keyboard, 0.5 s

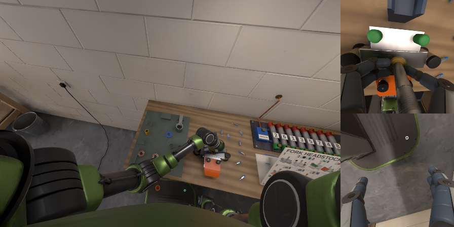R 204 1189 -86, 3 100 8, 37 -9 92, 126, tips 0 -75 146, 12 74 147, -12 74 147. L 277 833 234, 13 99 -4, 97 -14 -20, 24, tips 0 21 129, 12 -21 131, -12 -20 131. Base. Camera 1726, 0 84 54, 100 0 0

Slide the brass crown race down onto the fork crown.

L> r1 x4 thumb 0 7 3 index 0 -6 3 middle 0 -4 1
